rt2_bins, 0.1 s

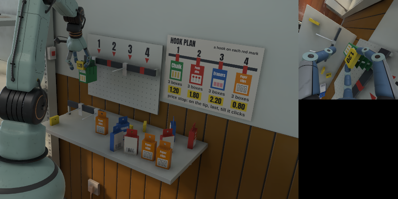R 451 229 286, 28 19 -94, 96 -2 28, 58, tips 0 -43 147, 29 16 149, -31 15 150. Base. Camera -575 -799 626, 81 48 -34, 53 -85 6

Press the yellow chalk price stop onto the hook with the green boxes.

0 124 126 134 128 129 128 144 128 126 128 130 129 128 127 129 128 128 128 128
